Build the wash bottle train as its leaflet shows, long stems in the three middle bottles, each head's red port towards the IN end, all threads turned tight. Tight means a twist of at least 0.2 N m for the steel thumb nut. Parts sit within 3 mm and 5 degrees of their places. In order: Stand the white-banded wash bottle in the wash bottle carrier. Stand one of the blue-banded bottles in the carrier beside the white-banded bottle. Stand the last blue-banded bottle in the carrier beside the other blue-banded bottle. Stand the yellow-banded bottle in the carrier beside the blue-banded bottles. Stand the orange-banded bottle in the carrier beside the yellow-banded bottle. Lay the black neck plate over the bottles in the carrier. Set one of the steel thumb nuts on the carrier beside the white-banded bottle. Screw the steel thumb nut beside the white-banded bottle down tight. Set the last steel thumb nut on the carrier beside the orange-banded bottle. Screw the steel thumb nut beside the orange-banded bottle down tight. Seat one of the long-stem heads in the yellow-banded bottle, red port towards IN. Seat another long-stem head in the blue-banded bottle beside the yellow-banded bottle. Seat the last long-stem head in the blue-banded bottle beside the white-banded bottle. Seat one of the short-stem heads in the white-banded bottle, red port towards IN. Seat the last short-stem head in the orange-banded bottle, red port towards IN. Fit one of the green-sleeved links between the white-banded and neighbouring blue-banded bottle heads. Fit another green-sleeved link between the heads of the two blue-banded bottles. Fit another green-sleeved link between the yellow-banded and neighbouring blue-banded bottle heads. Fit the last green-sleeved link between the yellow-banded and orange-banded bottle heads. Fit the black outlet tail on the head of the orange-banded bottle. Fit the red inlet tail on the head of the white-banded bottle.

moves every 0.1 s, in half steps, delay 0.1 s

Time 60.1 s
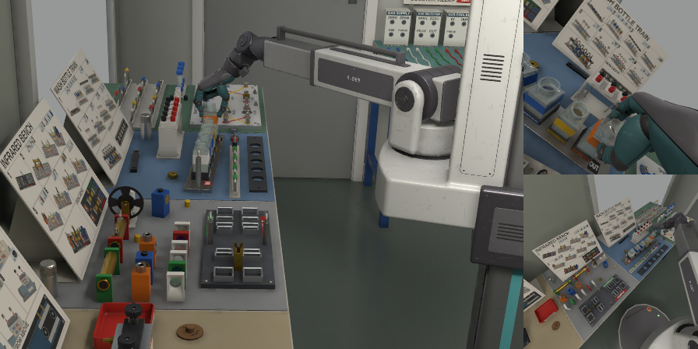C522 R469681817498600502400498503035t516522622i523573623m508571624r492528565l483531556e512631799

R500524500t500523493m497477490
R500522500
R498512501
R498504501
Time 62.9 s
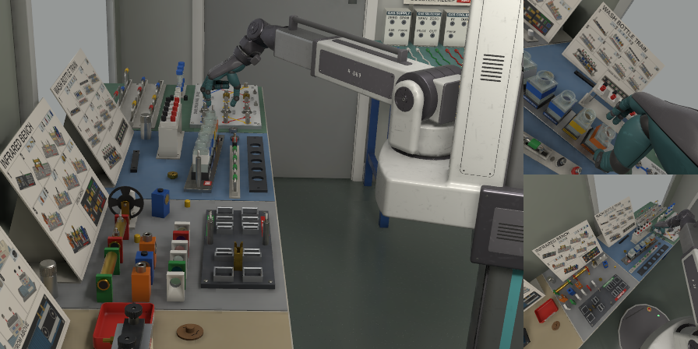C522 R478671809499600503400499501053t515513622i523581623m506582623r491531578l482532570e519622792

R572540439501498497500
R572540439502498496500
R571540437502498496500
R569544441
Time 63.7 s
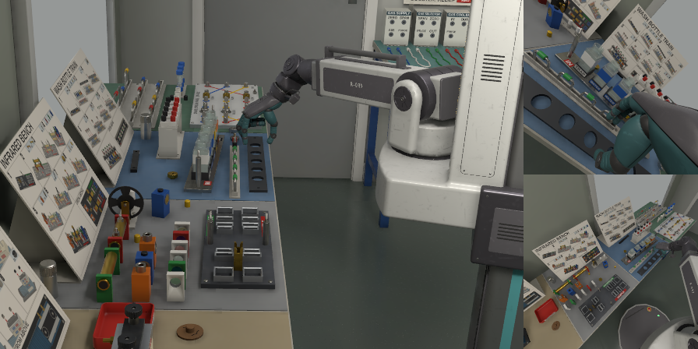C522 R504692787502600506400502498053t515513622i523581623m506582623r491531578l482532570e544637768

R498524501
R498508501
hold
hold
R497510499
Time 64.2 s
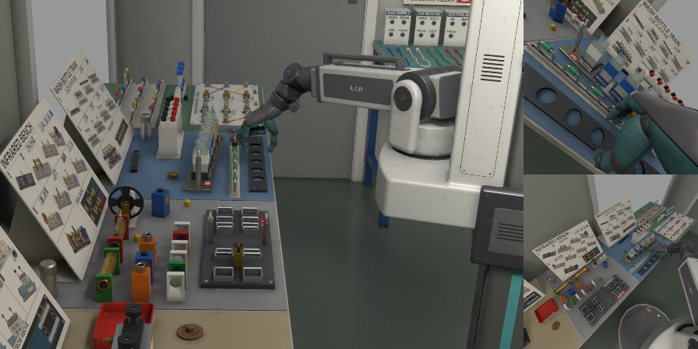C522 R504696787503600506400503498053t515513622i523581623m506582623r491531578l482532570e544641768

R497522499502500499500
R498532501
R498534501
R498528501
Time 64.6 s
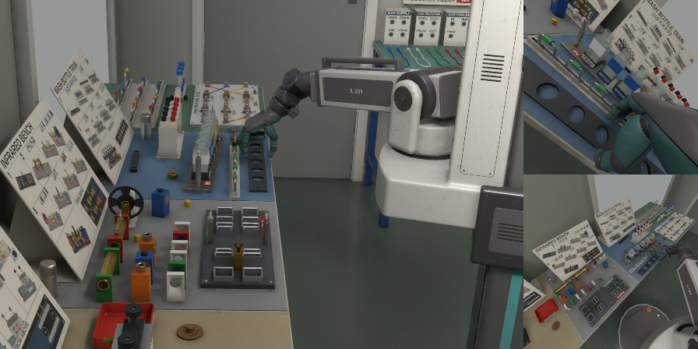C522 R504701787503600506400503498053t515513622i523581623m506582623r491531578l482532570e543645768

R497522499
hold
hold
hold
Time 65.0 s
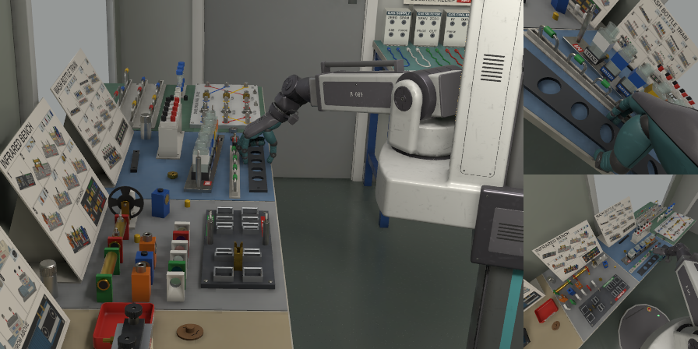C522 R503705787503600506400503498053t515513622i523581623m506582623r491531578l482532570e543648768

R498504501i500501500
Rt500502500i500498500m500498500
Rt500505500i500495500m500495500
Rt500509500i500491500m500491500
Rt500510500i500488500m500488500
Ri500495500m500491500
Rt500500499i500500499m500498499
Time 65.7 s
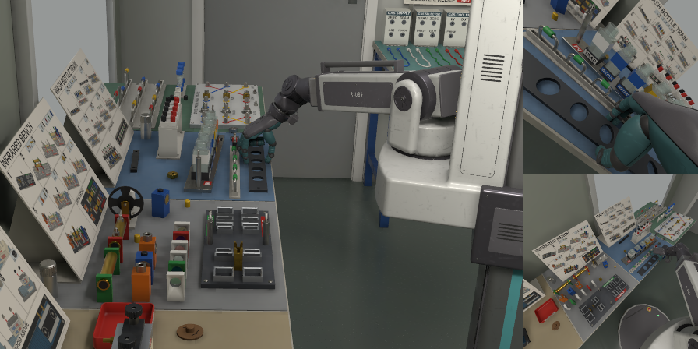C522 R503705787502600506400503498045t515518622i524577623m506579623r491531578l482532570e543648768

Rt500507498i499498499m500496498r500499497l501499498
Rt501512496i499494499m500493497r500499496l502499496
Rm500492498r500499496
Rt501513497i499490499m500490498r500499496l502500496
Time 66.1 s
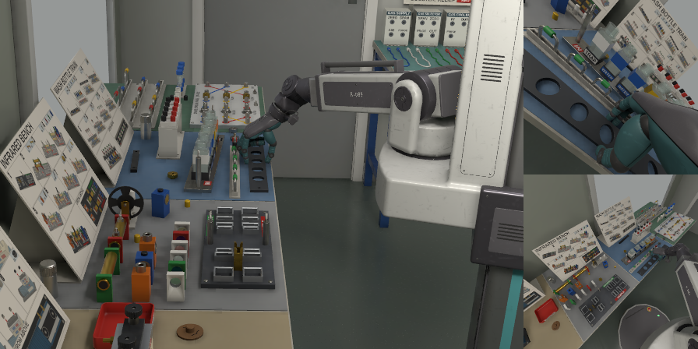C522 R503705787503600506400503498044t515519622i523578623m506578623r492531576l482531568e543648768

Rr500499496l501499496
Rr500499496l501499496
Rr500499496l501499496
R500502500i500491500r500499496l501500496
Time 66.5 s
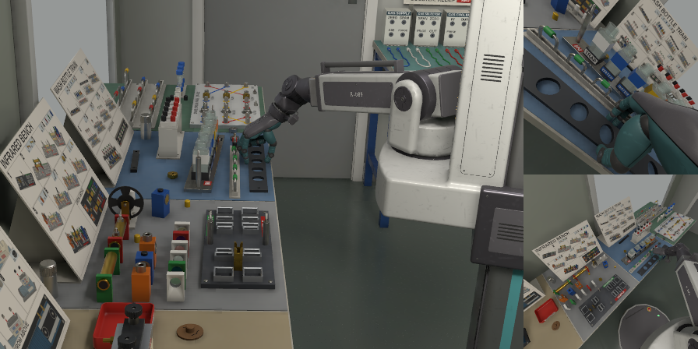C522 R503705787503600506400503498043t515519621i523577623m506577623r492529572l483530562e543648768

R500494500r500499496
R500482500r500499496l500500498
R498462501t501512498m500492499r500500496l500500498
R498442501501502497500t501514497i499492499m500491499r500500496
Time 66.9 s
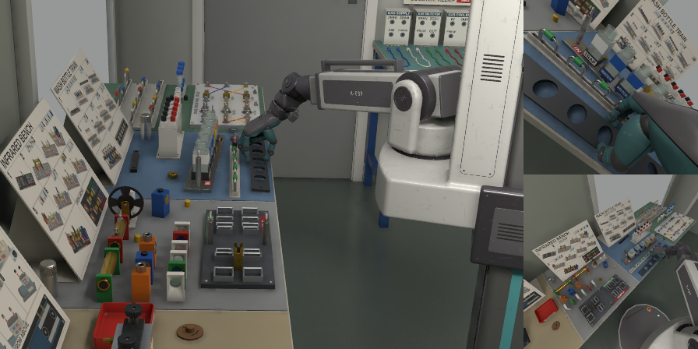C522 R504702787503600506400503498037t515522621i524574623m506574622r492528568l483530558e543647768

R498428501500502496500
R496424500500502496500
R484426501500502496500t501516496r500500497l500501500
R470428498500502496500
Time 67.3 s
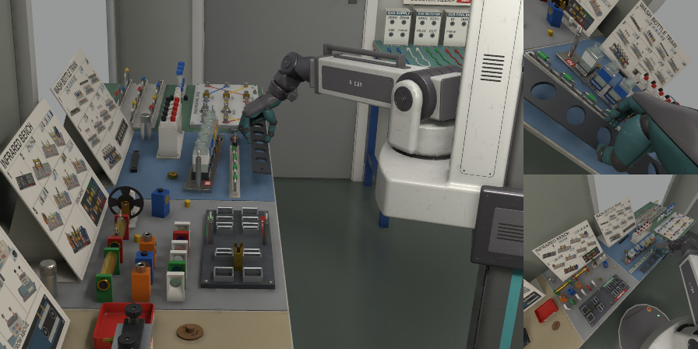C522 R503687787506600506400506499036t515521622i524573623m507573623r492528565l483530557e542635767

R456438498500504496500
R442450495500504496500
R432464494500502496500
R427472495501502497500
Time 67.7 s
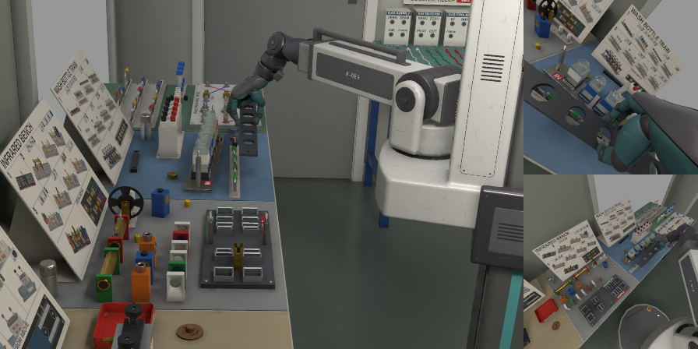C522 R493675786510599506400509502036t515521622i524573623m507573623r492528564l483531556e534624767

R424474497501502497500
R423476495501502497500
R425476494500502496500t503517496
R427480495501504497500
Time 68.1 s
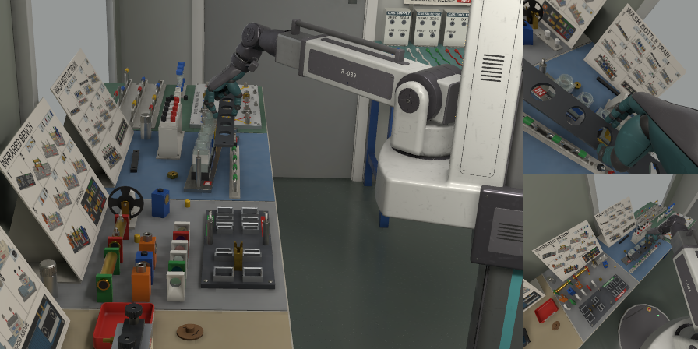C522 R478670785512599506401512503036t515521622i524573623m507573623r492528564l483531556e519619767

R440498496501502497500
R457516497
R476524499
R490522499
